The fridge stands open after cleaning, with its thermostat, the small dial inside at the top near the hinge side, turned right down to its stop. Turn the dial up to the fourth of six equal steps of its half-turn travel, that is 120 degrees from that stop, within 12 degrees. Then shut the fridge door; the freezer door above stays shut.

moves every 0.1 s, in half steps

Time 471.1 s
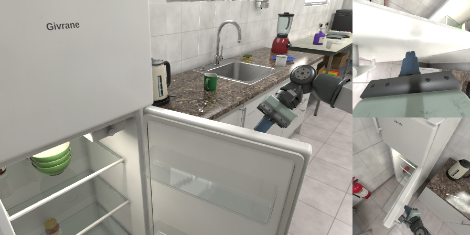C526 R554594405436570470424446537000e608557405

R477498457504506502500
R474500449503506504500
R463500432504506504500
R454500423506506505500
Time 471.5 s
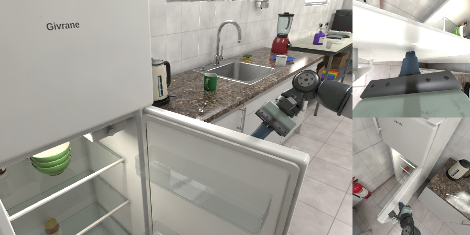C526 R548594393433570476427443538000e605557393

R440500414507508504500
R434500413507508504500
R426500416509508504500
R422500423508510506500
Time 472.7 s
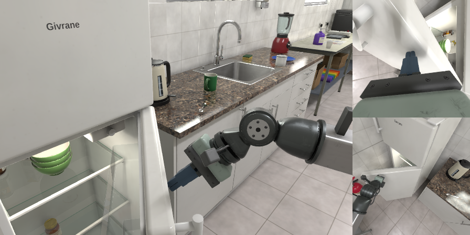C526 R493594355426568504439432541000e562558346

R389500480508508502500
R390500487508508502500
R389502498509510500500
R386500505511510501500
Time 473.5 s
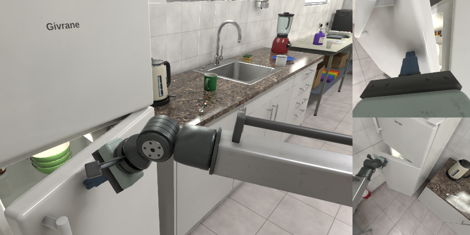C526 R448594358428565523445426539000e516559339

R406502536507510499500
R417502536507510499500
R432500537507508499500
R445500533505506498500
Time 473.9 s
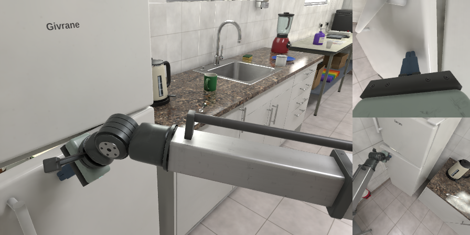C526 R431594365430565531447424539000e497559341

R462500526504504497500
R472500520504504500500
R478500516
R482500513503502499500
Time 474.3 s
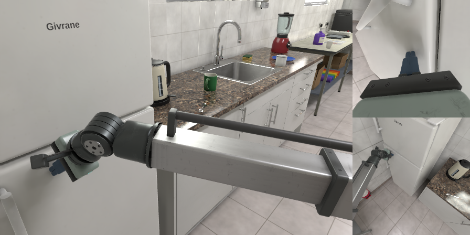C526 R425594370431564534448424538000e489559344

R486498511
R490498506
hold
hold
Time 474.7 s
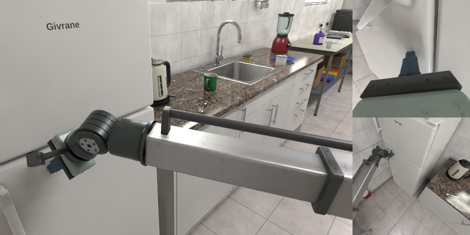C526 R424594371432564535447424538000e487559345

R500500500
hold
R500500500500500500540
R504498496500502500540
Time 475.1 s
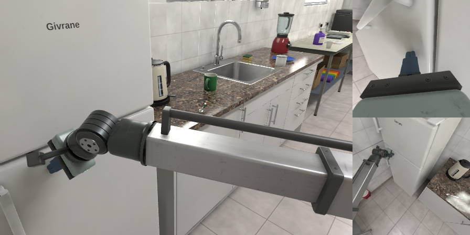C526 R424594371432564535447424538000e487559345

R513494491500502500540
R524486483500500500540
R537480476500498500540
R545476469500500500540
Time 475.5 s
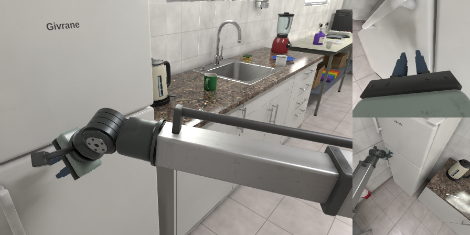C526 R429591367432564535448424538029e492557342

R551474465500500500540
R554472464500500500540
R551472465500500500540
R542476470500500500540
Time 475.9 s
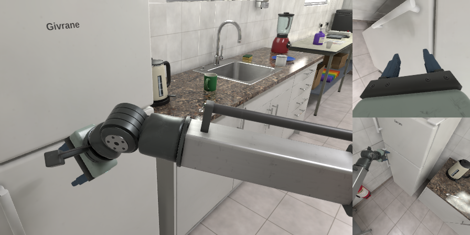C526 R440585359432564535448424538065e502552335

R534484477500500500533
R526488484
R514492489
hold
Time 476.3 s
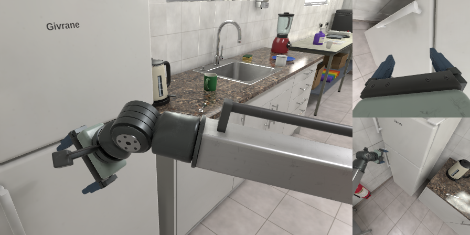C526 R445583356432564535448424538094e508549331

hold
hold
R502500501
hold
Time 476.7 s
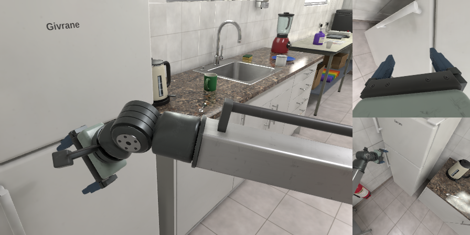C526 R445583356432564535448424538094e508549331

R500500500
hold
hold
hold
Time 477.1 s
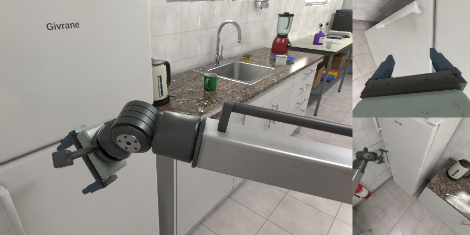C526 R445583356432564535448424538094e508549331

hold
hold
hold
hold
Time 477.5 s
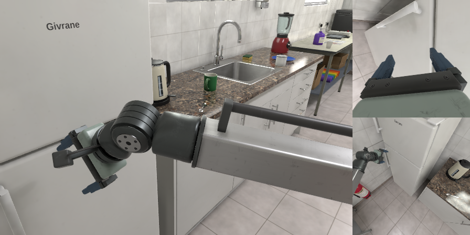C526 R445583356432564535448424538094e508549331

hold
hold
hold
hold
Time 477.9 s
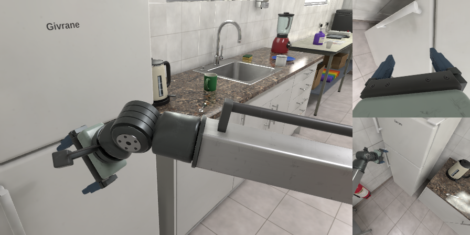C526 R445583356432564535448424538094e508549331

done
